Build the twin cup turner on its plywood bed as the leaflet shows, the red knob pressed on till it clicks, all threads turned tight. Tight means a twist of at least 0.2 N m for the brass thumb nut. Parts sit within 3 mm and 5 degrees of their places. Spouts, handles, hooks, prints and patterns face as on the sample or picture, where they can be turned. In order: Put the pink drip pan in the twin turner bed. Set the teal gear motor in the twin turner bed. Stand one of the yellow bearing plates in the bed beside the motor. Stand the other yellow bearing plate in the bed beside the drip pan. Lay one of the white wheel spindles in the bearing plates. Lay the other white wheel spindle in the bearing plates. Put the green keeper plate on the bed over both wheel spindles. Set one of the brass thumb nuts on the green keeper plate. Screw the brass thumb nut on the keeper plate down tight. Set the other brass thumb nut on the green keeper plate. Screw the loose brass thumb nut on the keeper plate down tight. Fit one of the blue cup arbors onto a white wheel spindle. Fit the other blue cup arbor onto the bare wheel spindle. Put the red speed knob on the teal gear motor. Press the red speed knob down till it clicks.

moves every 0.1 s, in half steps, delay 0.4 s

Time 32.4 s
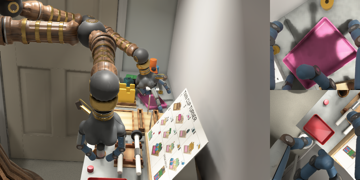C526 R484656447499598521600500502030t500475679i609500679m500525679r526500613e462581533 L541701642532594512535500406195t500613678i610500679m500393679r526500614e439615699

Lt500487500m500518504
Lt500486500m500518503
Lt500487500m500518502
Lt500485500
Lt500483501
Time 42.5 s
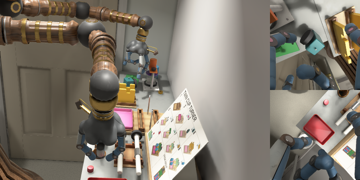C526 R484656447499598521600500502030t500475679i609500679m500525679r526500613e462581533 L510670670481598492538499407192t500604679i573500679m500393679r526500614e427600718

Lt500478496m500518502
Lt500484496m500518501
Lm500518501
Lt500497499m500516499
Lm500512499
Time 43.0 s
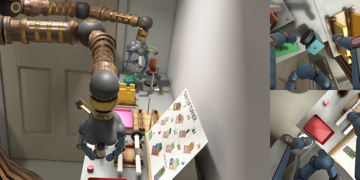C526 R484656447499598521600500502030t500475679i609500679m500525679r526500613e462581533 L510670670481598492538499407126t500560682i573500679m500414684r526500614e427600718

Lm500509498
Lm500507498
Lm500506498
L498502500m500506497
L496520497m500505497
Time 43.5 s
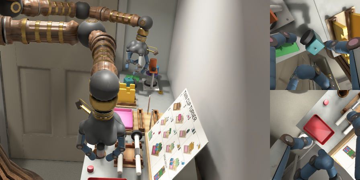C526 R484656447499598521600500502030t500475679i609500679m500525679r526500613e462581533 L510670670481598492538499407093t500550679i573500679m500437684r526500614e427600718

L493542495m500505497
L491556494502500500500
L491558494
L493550495
L492538497
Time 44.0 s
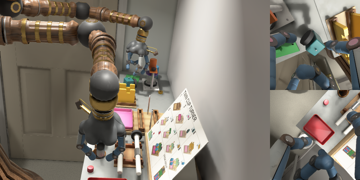C526 R484656447499598521600500502030t500475679i609500679m500525679r526500613e462581533 L510672670481598492538499407082t500549679i573500679m500447680r526500614e427601718

L496520497
hold
hold
hold
Lt500489503m500507502
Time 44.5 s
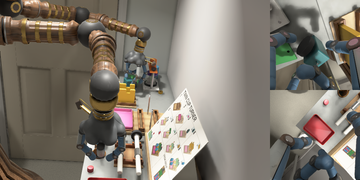C526 R484656447499598521600500502030t500475679i609500679m500525679r526500613e462581533 L508686669480598492538500407079t500549679i573500679m500450679r526500614e426608717

hold
Lt500486501m500507502
Lt500486498m500509500
Lm500510499
Lt500489497m500511499
Lt500489496m500511498
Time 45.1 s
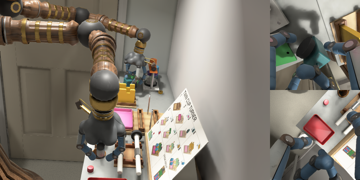C526 R484656447499598521600500502030t500475679i609500679m500525679r526500613e462581533 L508687669481598492538500407067t500541681i573500679m500454680r526500614e426608717

Lt500486494m500513497
Lt500485493
Lt500485492
Lt500486492
hold
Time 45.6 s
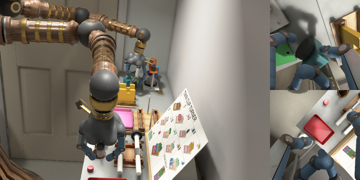C526 R484656447499598521600500502030t500475679i609500679m500525679r526500613e462581533 L508687669481598492538500407049t500529680i573500679m500461682r526500614e426608717

L498498500
L498480500
L498460498500498500500
L501440492500494500500e509482495
L504428485500488500500
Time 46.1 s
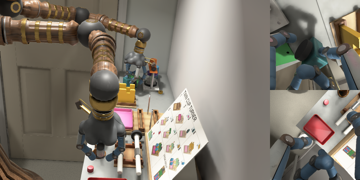C526 R484656447499598521600500502030t500475679i609500679m500525679r526500613e462582533 L508687669481598492538500407048t500525677i573500679m499457683r526500614e426608717

L510418477500480500500
L515408472500474500500
L516408466500470500500
L518414462500468502500
L518428460500466502500
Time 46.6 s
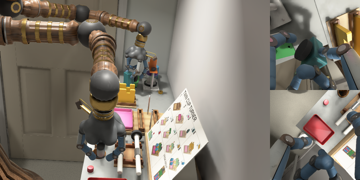C526 R484656447499598521600500502030t500475679i609500679m500525679r526500613e462582533 L509675667481598491542500409048t500524677i573500679m500457684r526500614e427604717

L518444460500464500500
L518460460498464500500
L518468460498466500500
L518474462500466500500
L518478460500464500500
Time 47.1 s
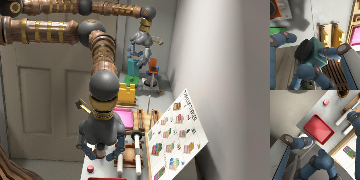C526 R484656447499598521600500502030t500475679i609500679m500525679r526500613e462582533 L514652658484598487567501426048t500524677i573500679m500457684r526500614e432592714

L518484460500464500500
L518486462500464500500
L518490460500466500500
L518492460500466500500
L518494460498464500500e518506475
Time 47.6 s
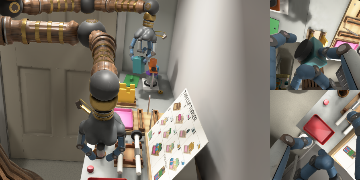C526 R484656447499598521600500502030t500475679i609500679m500525679r526500613e462582534 L521644647489598481588501453048t500524677i573500679m500457684r526500614e436588709

Re502508498 L516496460498464500500e518510475
L516498462500466500500
L518496460500466498500
L518498460500464500500
L518496462500464500500
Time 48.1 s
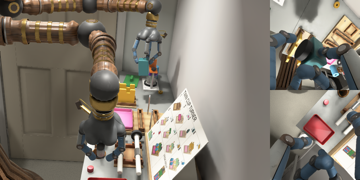C526 R484656447499598521600500502030t500475679i609500679m500525679r526500613e462582534 L527643635496598478599502489048t500524677i573500679m500457684r526500614e441588703

L518496462500466500500
L518496462500466498500
L516496460500464498500
L516498460500464500500
L518498460498466500500
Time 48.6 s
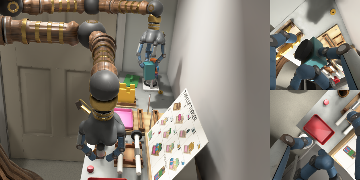C526 R484656447499598521600500502030t500475679i609500679m500525679r526500613e462582534 L533643625502598478598502520048t500524677i573500679m500457684r526500614e444587698

L518496460500466500500
L518496460500464500500
L518496460500464500500
L516496462500466500500
L518498462500466498500
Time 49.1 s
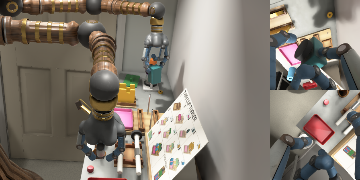C526 R484656446499598521600500502030t500475679i609500679m500525679r526500613e462582534 L540643613510598481584503555048t500524677i573500679m500457684r526500614e449585688

L518504462500464498500
L518510460498464500500
L518516460500464500500
L516526462500466500500
L516538462500466498500
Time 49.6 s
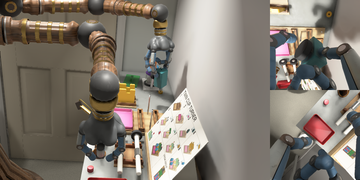C526 R484656446499598521600500502030t500475679i609500679m500525679r526500613e462582534 L545643604515598485563503578048t500524677i573500679m500457684r526500614e453583680

L518548462500464498500
L518560460500464500500
L518570462500466500500
L516576466500470498500
L512572474500474498500
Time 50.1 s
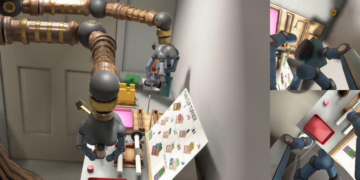C526 R484656446499598521600500502030t500475679i609500679m500525679r526500613e462582534 L551650593518598491533503594048t500524677i573500679m500457684r526500614e457585667

L506560485498484498500
L501544496498494498500
L497524504
hold
hold
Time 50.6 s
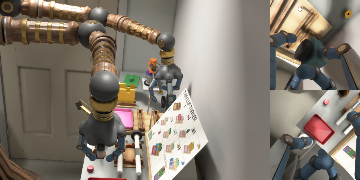C526 R484656446499598521600500502030t500475679i609500679m500525679r526500613e462582534 L557670583520598497502503600048t500524677i573500679m500457684r526500614e460594649

hold
L496496501
hold
L497498504498500500500
L497500506492500501500
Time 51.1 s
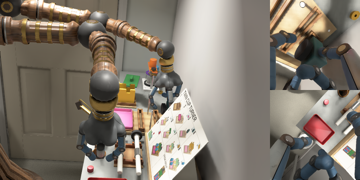C526 R484656446499598521600500502030t500475679i609500679m500525679r526500613e462582534 L557676582521598497499503600048t500524677i573500679m500457684r526500614e460597648

L497504508488502500500
L497508508488502500500
L495508503490502500500
L495506503494502499500
L498506502
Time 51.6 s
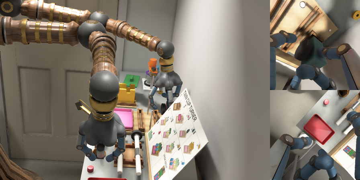C526 R484656446499598521600500502030t500475679i609500679m500525679r526500613e462582534 L557677582520598493500507600048t500524677i573500679m500457684r526500614e459598649

L496508501
L496508501
L496508501
L498508502
L498508502
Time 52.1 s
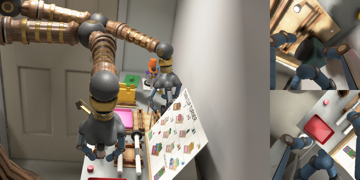C526 R484656446499598521600500502030t500475679i609500679m500525679r526500613e462582534 L557680583520597487501513599048t500524677i573500679m500457684r526500614e458601654

L496506501
hold
hold
Lt500506500i507500500m500505498
Lt500512499i511500501m500483503
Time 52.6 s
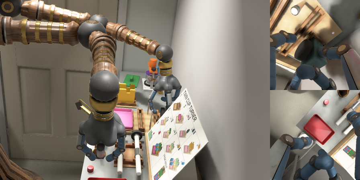C526 R484656446499598521600500502030t500475679i609500679m500525679r526500613e462582534 L557683583520597487501513599048t500524677i573500679m500457684r526500614e458603653

Lt500524507m500482503
L498500502t500527506i509500500m500482502
Lt500527505i508500501m500482501
Lt500528502i507500501m500482500
Lt500528500i506500501m500482500
Lt500528498i507500500m500482498
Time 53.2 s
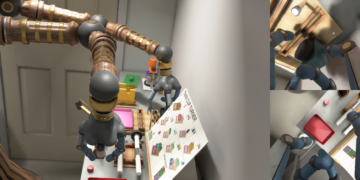C526 R484656446499598521600500502030t500475679i609500679m500525679r526500613e462582533 L557683583520597487501513599080t500543681i583500680m500443686r526500614e458603653

Lt500524497i507500500m500482498
Lt500518497i507500500m500484497
Lt500513498i507500500m500486497
Lt500510498i507500499m500489496
Lt500509499i507500499m500489496
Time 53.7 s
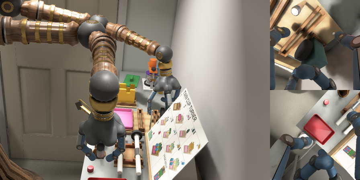C526 R484656446499598521600500502030t500475679i609500679m500525679r526500613e462582534 L557683582520597487501513599144t500583683i593500681m500420686r526500614e458603653

Lt500509498i507500499m500491496
L497496504i506500499
hold
L495498503
hold
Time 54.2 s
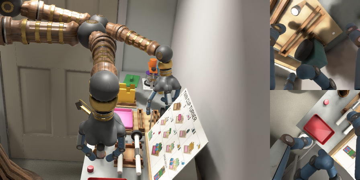C526 R484656446499598521600500502030t500475679i609500679m500525679r526500613e462582534 L557683582520597487501513599192t500608680i605500680m500397681r526500614e458603653

hold
hold
L496478501
L491458503
L487446504500502500500
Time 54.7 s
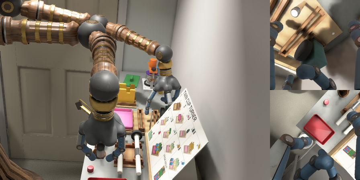C526 R484656446499598521600500502030t500475679i609500679m500525679r526500613e462582534 L557683583520597487501513599195t500612678i610500679m500392679r526500614e458603653

L480446509502506502500
L469448517505512505500e500484514
L456456523507518507500
L448470532509524507500
L444480536513528510500
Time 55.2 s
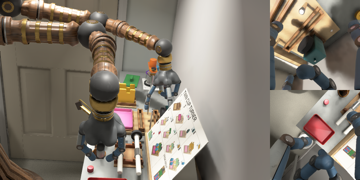C526 R484656446499598521600500502030t500475679i609500679m500525679r526500613e462582533 L556675583520597487502512599195t500612678i610500679m500392679r526500614e458599656

L437490539514530512500
L435496538515532510500
L435500540515532510500
L433500540514532512500
L433500540514534512500
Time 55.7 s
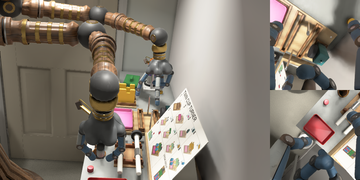C526 R484656446499598521600500502030t500475679i609500679m500525679r526500613e462582533 L541666592511599494525503597195t500613678i610500679m500392679r526500614e457593668

L433500540514534512500
L435498540514532512500
L437500537514532512500
L440500533514532512500
L444500532514532512500
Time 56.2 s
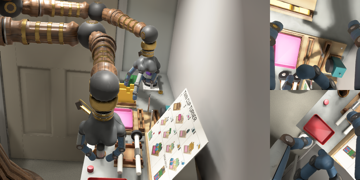C526 R484656446499598521600500502030t500475679i609500679m500525679r526500613e462582533 L524666602503600504552495585195t500613678i610500679m500392679r526500614e454591677

L451500529514532512500
L455500525514532512500
L460500522515534510500
L467500519515532510500
L471498514517532511500
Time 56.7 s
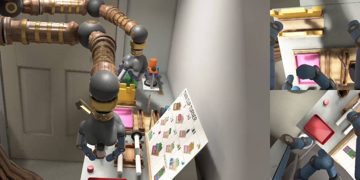C526 R484656446499598521600500502030t500475679i609500679m500525679r526500613e462582533 L508666612496598517576491565195t500612678i610500679m500392679r526500614e451587684

L476500510515532510500e510476475
L478500509515532510500e511464471
L480498511515532510500e508472477
L482498509513530510500e508482477
L482500509511526508500e508478475
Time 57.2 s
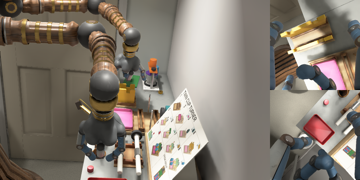C526 R484656446499598521600500502030t500475679i609500679m500525679r526500613e462582533 L499666617495594532593493536195t500612678i610500679m500392679r526500614e451583684

L485500506509522506500e506470477
L489498506507516505500e506476477
L493498503e504492485
hold
L498500502500500500500
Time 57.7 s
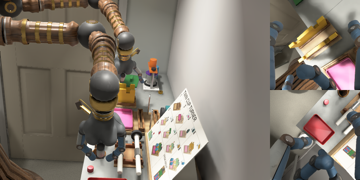C526 R484656446499598521600500502030t500475679i609500679m500525679r526500613e462582534 L495666620499589546600499506195t500613678i610500679m500392679r526500614e453572678

hold
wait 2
L497514506
L496530510
L496542512
L498546514498502500500
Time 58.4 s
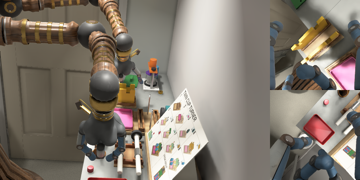C526 R484656446499598521600500502030t500475679i609500679m500525679r526500613e462582534 L494666620499588547600500502195t500612678i610500679m500392679r526500614e453570677

L498544514
L496540512
L496532510
L497526508
L499514504
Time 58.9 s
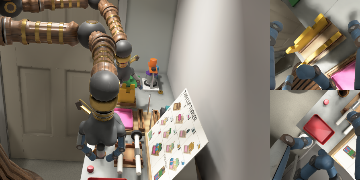C526 R484656446499598521600500502030t500475679i609500679m500525679r526500613e462582533 L494677623499588547600501502195t500613678i610500679m500392679r526500614e453576678

hold
hold
hold
Lt500491501m500509502
Lm500518505
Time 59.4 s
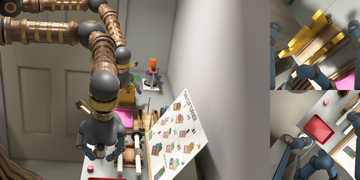C526 R484656446499598521600500502030t500475679i609500679m500525679r526500613e462582533 L494683625499588547600500502195t500613678i610500679m500392679r526500614e453580679

Lt500490501m500518505
Lt500488500m500518504
Lt500487500m500518503
Lt500487499m501518502
Lt500485498
Lt500484499
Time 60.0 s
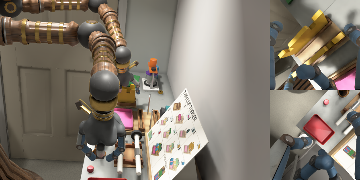C526 R484656446499598521600500502030t500475679i609500679m500525679r526500613e462582533 L494683625499588547600500502174t500601680i610500679m500408683r526500614e453579679

Lt500483501m500519502
Lt500484505
Lt500488506
hold
L498494502
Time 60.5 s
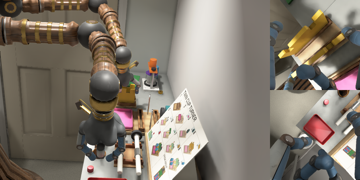C526 R484656446499598521600500502030t500475679i609500679m500525679r526500613e462582534 L494683625499588547600501502167t500593676i610500679m500407683r526500614e453580679

L498478500
L498460500500502498500
L500442498500508500500
L503432494500516500500
L506428491500524500500
